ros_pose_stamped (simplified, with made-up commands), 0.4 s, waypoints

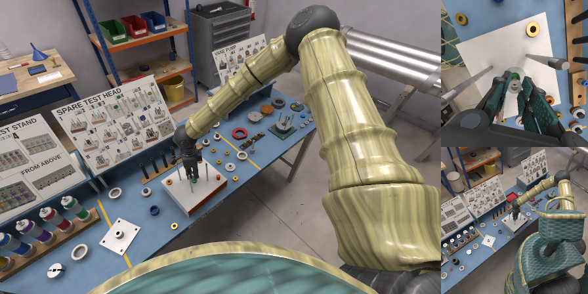R 667 -50 130, 1 0 -100, 99 -13 1, 24. Head -16 48. Camera 126 -22 885, 64 -19 -74, -28 -96 0
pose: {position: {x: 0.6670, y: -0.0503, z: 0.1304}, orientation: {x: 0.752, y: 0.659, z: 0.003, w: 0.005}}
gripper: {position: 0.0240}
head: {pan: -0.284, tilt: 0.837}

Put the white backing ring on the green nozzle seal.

pose: {position: {x: 0.6685, y: -0.0523, z: 0.1061}, orientation: {x: 0.752, y: 0.659, z: 0.003, w: 0.004}}
gripper: {position: 0.0146}
